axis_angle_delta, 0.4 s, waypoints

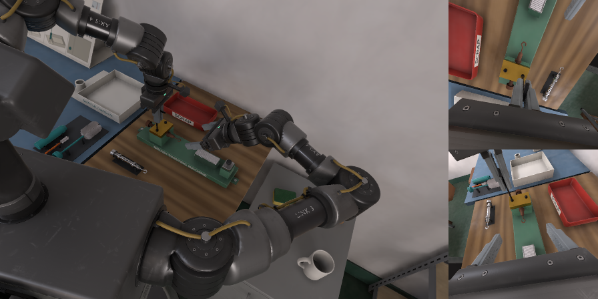R 506 -150 127, 21 74 -64, 96 -28 0, 92. L 523 -9 145, 0 0 -100, -99 17 0, 5. Base. Camera -79 -260 790, 64 2 -76, 21 -96 16

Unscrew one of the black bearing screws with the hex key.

right position: 0.0 0.0 0.0; rotation: 0.16 -0.90 0.41 0.2
left position: -0.5 0.3 0.0; rotation: 0.00 0.00 -1.00 57.6; gripper: 0.0
base: 0.0 0.0 0.1
